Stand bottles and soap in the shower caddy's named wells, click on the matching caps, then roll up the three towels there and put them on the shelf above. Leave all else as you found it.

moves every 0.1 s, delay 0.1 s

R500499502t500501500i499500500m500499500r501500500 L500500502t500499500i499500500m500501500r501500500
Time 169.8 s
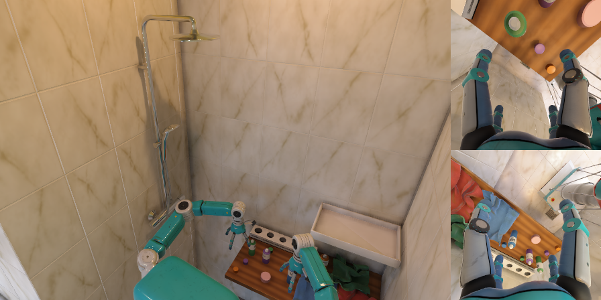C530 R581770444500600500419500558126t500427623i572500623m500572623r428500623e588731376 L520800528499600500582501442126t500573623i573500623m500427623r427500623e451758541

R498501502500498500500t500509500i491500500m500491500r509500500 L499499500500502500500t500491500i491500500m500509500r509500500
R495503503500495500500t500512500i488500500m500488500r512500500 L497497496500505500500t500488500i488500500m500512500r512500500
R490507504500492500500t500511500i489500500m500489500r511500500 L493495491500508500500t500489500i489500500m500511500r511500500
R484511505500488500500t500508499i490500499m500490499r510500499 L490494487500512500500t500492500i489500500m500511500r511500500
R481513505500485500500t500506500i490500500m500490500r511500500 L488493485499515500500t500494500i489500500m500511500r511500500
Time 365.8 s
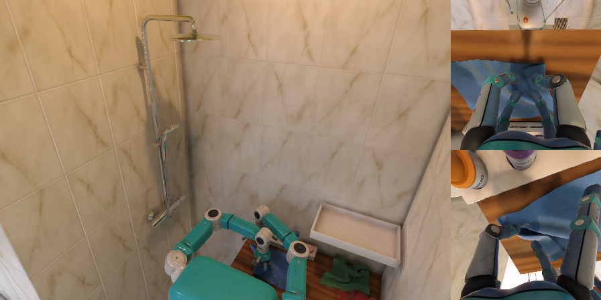C530 R556817541500600500506500400029t500479623i596500609m500522623r405500610e589773478 L551818498500600500404500473029t500521623i521500623m500479623r479500623e488769535

R501498499501483499500
R501498499500486500500
R500498499500491500500
R500498499500495500500
hold
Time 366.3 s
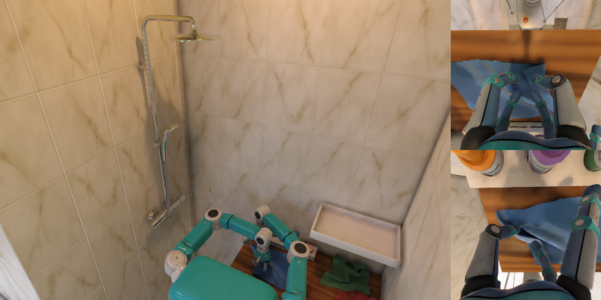C530 R556817541500600500528500404029t500479623i596500609m500522623r405500610e590772478 L551818498500600500404500473029t500521623i521500623m500479623r479500623e488769535

hold
hold
Rt500493503i497500503m500507503r501500501
Rt500476505i490500508m500524505r509500506
Rt500462503i482500512m500540502r517500511
Rt500458498i480500512m500543497r519500511
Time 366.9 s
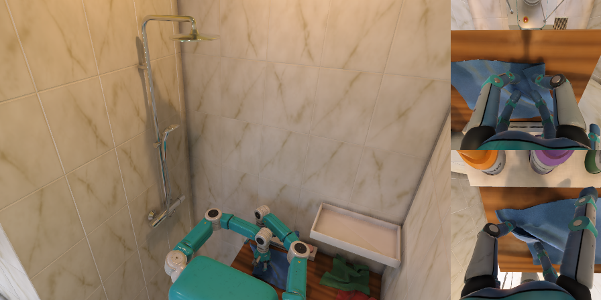C530 R556817541500600500528500404072t500456628i588500616m500542628r414500616e590772478 L551818498500600500404500473029t500521623i521500623m500479623r479500623e488769535

Rt500471495r514500507
hold
hold
Rt500498499
Rt500504500i495500500m500497499r505500500
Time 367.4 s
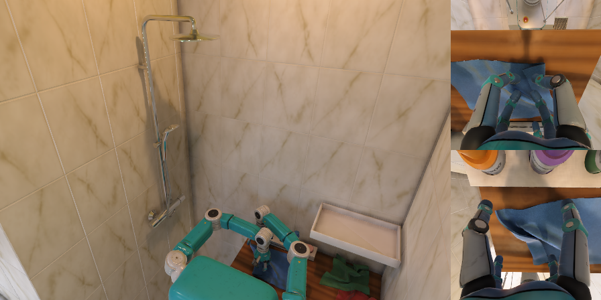C530 R556817541500600500528500404126t500428623i574500623m500572624r427500623e590772478 L551818498500600500404500473029t500521623i521500623m500479623r479500623e488769535

Rt500513500i487500500m500489499r513500500 L500501501
R501499500r512500500 L501504502
Rt500509499i490500499m500489499r511500499 L502508504
R502499499t500506500i490500500m500489500r512500500 L503510506
R502498498t500505500i489500500m500488500r512500500 L503511506
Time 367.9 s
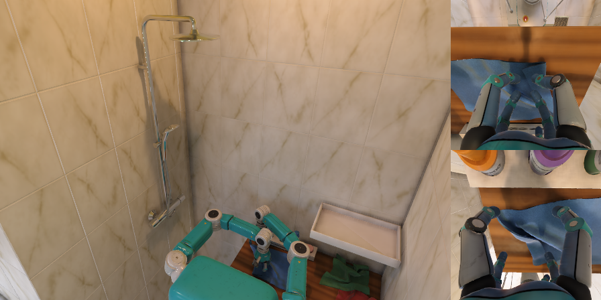C530 R557817541500600500528500404098t500443623i556500623m500555623r446500623e590772478 L552822501500600500404500473029t500521623i521500623m500479623r479500623e488771535

R502498498t500505500i488500500m500487500r513500500 L503512506
R502498499t500506500i489500500m500488500r512500500 L502513505
R503499499t500507500i489500500m500488500r512500500 L502513504
Rt500508500i488500500m500488500r512500500 L501513502
R502498499t500509500i489500500m500495500r505500500 L500513500
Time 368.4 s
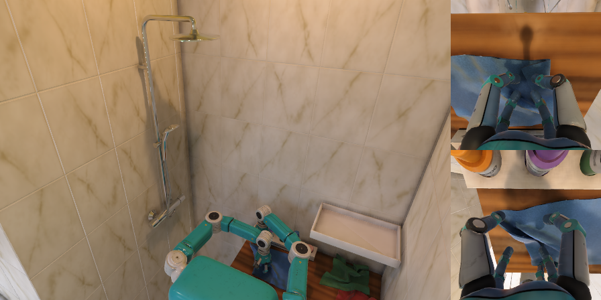C530 R558817541500600500528500404073t500452623i541500623m500539623r462500623e591772478 L553829503500600500404500473029t500521623i521500623m500479623r479500623e488775535

R502498499t500509500i495500500m500495500r505500500 L499511500
Rt500512500i496500500m500497500 L500507499
Rt500502499i495500499m500495499r505500499 L500503499
Rt500508498i485500496m500485496r514500496
Rt500503499i497500499m500497499r502500499
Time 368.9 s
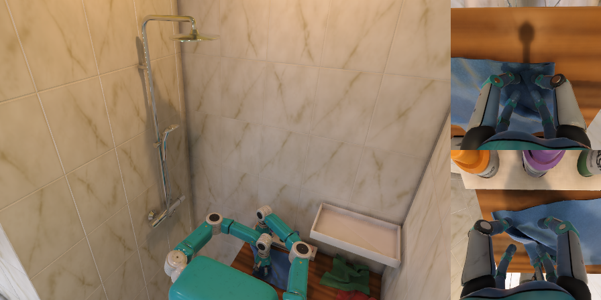C530 R559817541500600500528500404053t500463623i530500622m500530622r470500622e592772477 L553833503500600500404500473029t500521623i521500623m500479623r479500623e488777535

Rt500510499i491500498m500491498r509500498
Rt500501501i507500502m500507502r493500502
Rt500499501 L500499499500497501500
L500499499500494501500
L500500499500491500500
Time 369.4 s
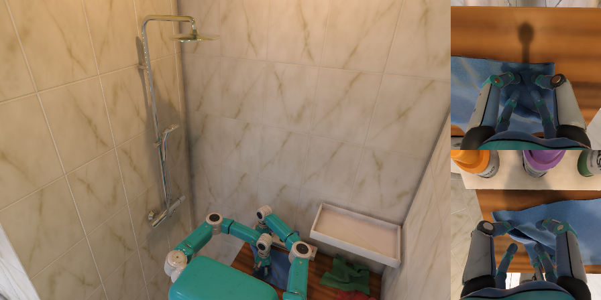C530 R559817541500600500528500404051t500467623i532500623m500532623r468500623e592772477 L553833503499600500405499469029t500521623i521500623m500479623r479500623e489778535

L500501499500488499500
L501501500500486500500
L501501500500486500500
L501501499500487500500
L500501499500488500500
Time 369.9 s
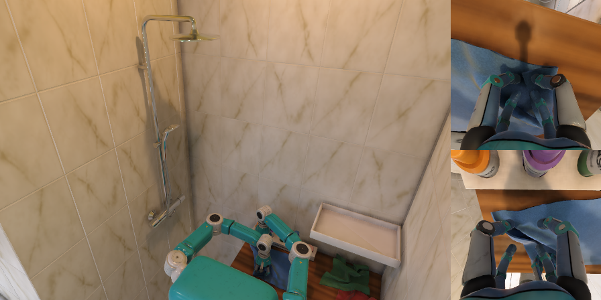C530 R559817541500600500528500404052t500467623i533500623m500533623r467500623e592772477 L554834503500600500417500445029t500521623i521500623m500479623r479500623e489778535

L500503499501493500500
L500504499r499500500
L500504499500500500500
L500504499
Lr499500501
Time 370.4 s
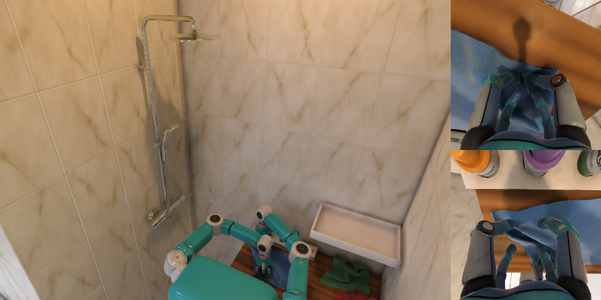C530 R559817541500600500528500404052t500467623i533500623m500533623r467500623e592772477 L554835503499600500419500441029t500521623i521500623m500479623r479500622e489779535

Lt500500501
Lr498500501
hold
Lt500505501i506500500m500495500r493500502
L499504500t500516501i516500500m500487500r483500501
L498504500t500528500i524500500m500479500r471500500
L497503500t500539498i533500498m500474500r459500498
L496503499t500548495i540500496m500466499r449500495
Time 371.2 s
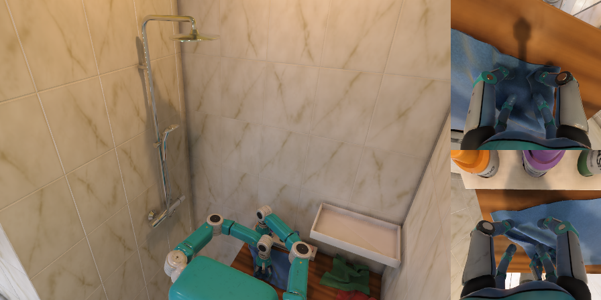C530 R559817541500600500528500404052t500467623i533500623m500533623r467500623e592772477 L554835503500600500419500441064t500539622i541500623m500462623r465500622e489779535

L495503500t500543492i537500494m500467497r451500491
L496503501t500514498i528500493m500472495r460500489
L497502501t500492503i509500497m500481495r476500490
L497500500t500485506i492500503m500489497r490500496
L497499499t500489504i485500505m500496499r499500500
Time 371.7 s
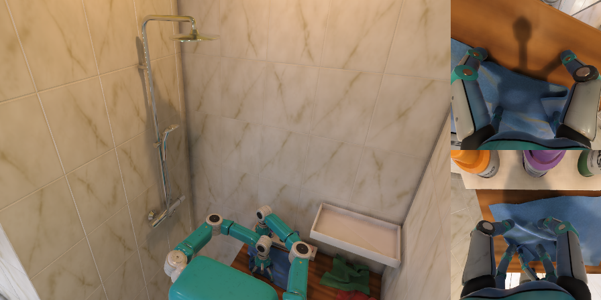C530 R559817541500600500528500404052t500467623i533500623m500533623r467500623e592772477 L552837503500600500419500441126t500566621i574500618m500426619r416500614e488779536

L497498500i487500505m500502501r505500503
L497498500m500505502r518500508
Lt500498500i496500501m500511503r521500508
L498499499m500512503r521500507
L497499499m500511503r519500505
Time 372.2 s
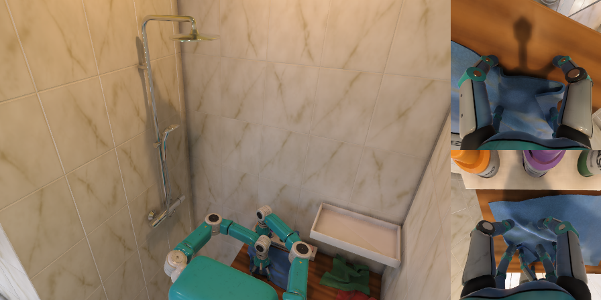C530 R559817541500600500528500404052t500467623i533500623m500533623r467500623e592772477 L551836504500600501419500441114t500560623i561500623m500433622r430500620e487779536

L497500499m500508502r517500504
L497501499m500506501r515500503
Lm500505501r514500503
L497502499
L497502499
